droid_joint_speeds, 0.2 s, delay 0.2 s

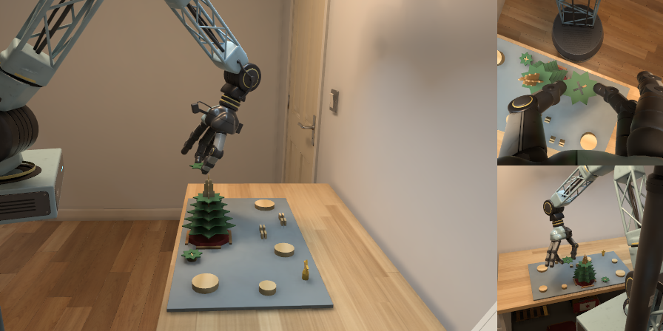R joints 21 31 32 109 -12 70 -74, 557 42 202, -43 -1 -90, -1 100 0, 48, tips 0 -37 176, 30 106 171, 0 35 178, -30 106 171. Torso joints 553. Camera 265 -1040 529, 36 89 -29, 93 -37 3

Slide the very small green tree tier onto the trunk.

[0.25, -0.17, -0.13, 0.02, 0.30, 0.02, 0.19, 0.78, 0.000, 0.000, 0.000, 0.000, 0.000, 0.000, 0.000, 0.000, 0.000, 0.000, 0.000, 0.000, 0.000]
